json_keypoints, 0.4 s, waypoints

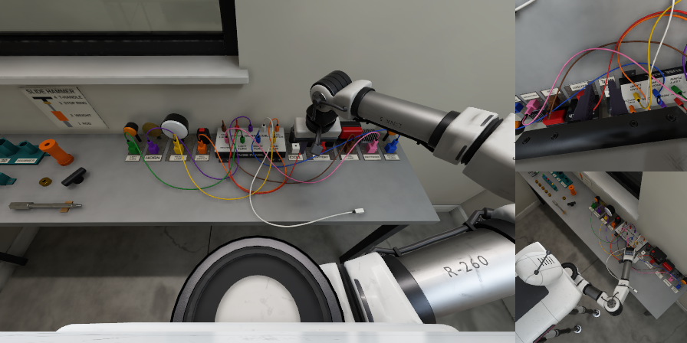R 660 -152 965, 17 -1 -98, -1 100 -1, 24. Base. Head 0 55. Camera 242 0 1444, 57 0 -82, 0 -100 0
{"arm": {"points": [639.7, -150.7, 1083.6, 660.7, -173.7, 965.7, 660.2, -130.1, 965.2]}, "base": [0.0, 0.0, 0.000], "head": [0.000, 0.959]}

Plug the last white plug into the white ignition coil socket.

{"arm": {"points": [584.1, -169.2, 1053.9, 615.0, -216.6, 945.9, 638.8, -180.1, 945.5]}, "base": [0.1, 0.0, 0.000], "head": [-0.002, 0.959]}
